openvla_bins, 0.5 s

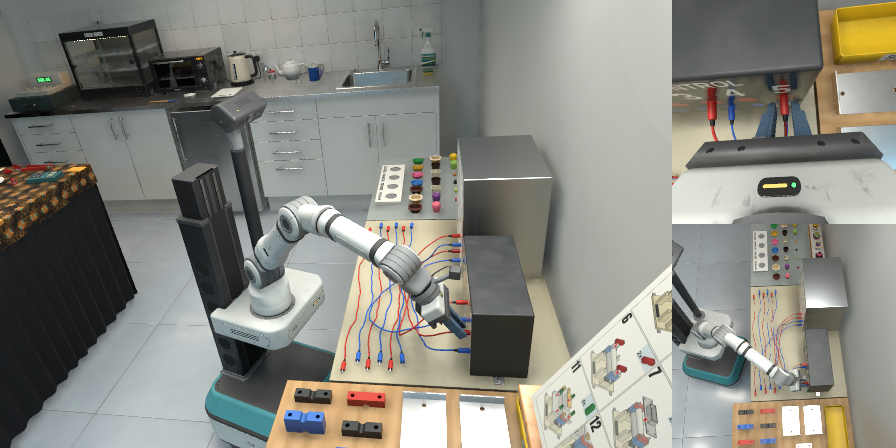R 288 244 1127, 66 70 29, -16 51 -85, 21. Base. Camera 909, -11 -87 -49

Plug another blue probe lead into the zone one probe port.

105 112 124 129 137 133 48 128 128 128
